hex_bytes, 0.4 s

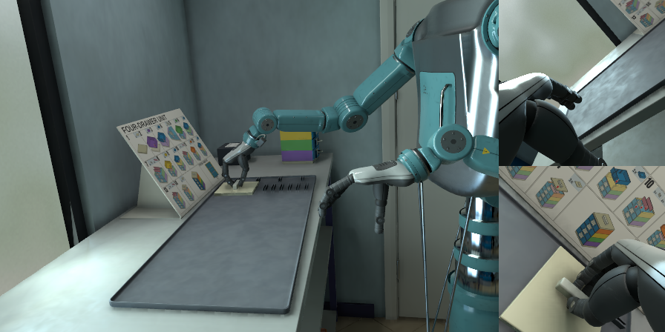R -74 357 1259, 0 100 0, -98 0 21, 8, tips 15 37 122, 20 59 124, 4 60 124. L 170 302 741, -42 91 1, 91 42 -3, 96, tips 15 12 123, 21 -106 124, 4 -106 125. Base. Camera 1184, -2 23 97, 100 9 0

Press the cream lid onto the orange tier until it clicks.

8047FC6B8800800800FFF7FE7F0813800800800800800800800800800800800800000800800800800800800800800800800800800
